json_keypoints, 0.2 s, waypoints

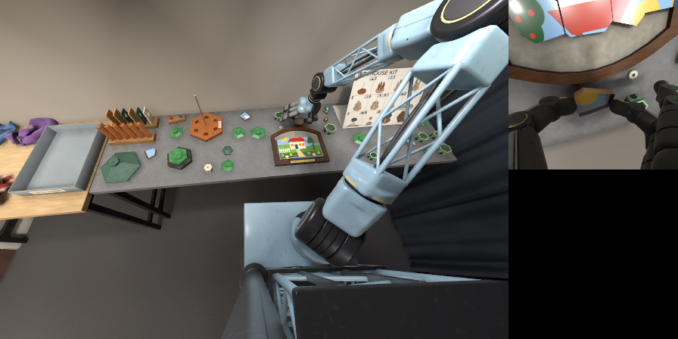R 693 -76 63, 18 14 -97, 18 97 18, 47, tips 0 -36 159, 30 101 173, 0 35 162, -30 100 174. Base. Head -2 63. Camera 4 202 803, 45 -1 -89, -3 -100 0
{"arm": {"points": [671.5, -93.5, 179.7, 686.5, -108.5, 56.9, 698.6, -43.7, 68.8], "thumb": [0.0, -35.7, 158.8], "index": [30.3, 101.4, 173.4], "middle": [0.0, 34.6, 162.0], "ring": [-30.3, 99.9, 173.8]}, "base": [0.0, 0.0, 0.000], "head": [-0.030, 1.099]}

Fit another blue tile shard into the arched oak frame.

{"arm": {"points": [639.4, -49.4, 176.2, 655.6, -51.0, 54.5, 655.9, 0.1, 65.0], "thumb": [0.0, -33.7, 158.3], "index": [30.3, 101.0, 173.6], "middle": [0.0, 30.8, 160.7], "ring": [-30.3, 100.1, 174.2]}, "head": [-0.028, 1.099]}
